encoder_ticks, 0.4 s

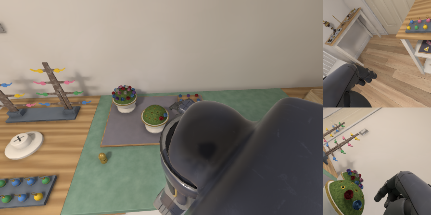R joints 43 9 61 103 79 -96 -89, 268 -529 146, 71 -30 -64, 69 8 72, 17, tips 15 25 124, 15 69 125, 7 44 74, -10 40 66, -22 39 60. L joints 83 72 -46 100 73 -98 3, 422 443 294, 0 0 -100, -100 0 0, 96, tips 15 12 123, 21 -106 124, 4 -106 125, -13 -107 122, -28 -104 102. Torso joints 531. Base. Head -60 43. Camera 72 -71 638, 36 -63 -68, -87 -50 0
2535,2148,2737,3219,2949,960,1039,17,15,25,124,15,69,125,7,44,74,-10,40,66,-22,39,60,2991,2869,1526,3188,2875,932,2079,96,15,12,123,21,-106,124,4,-106,125,-13,-107,122,-28,-104,102,531,0,0,2048,1363,2538

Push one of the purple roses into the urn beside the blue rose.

2751,2337,2582,3201,2671,798,1117,17,15,24,124,15,70,125,7,44,74,-10,40,66,-22,39,60,2992,2868,1526,3189,2875,933,2079,96,15,12,123,21,-106,124,4,-106,125,-13,-107,122,-28,-104,102,531,0,0,2048,1365,2538
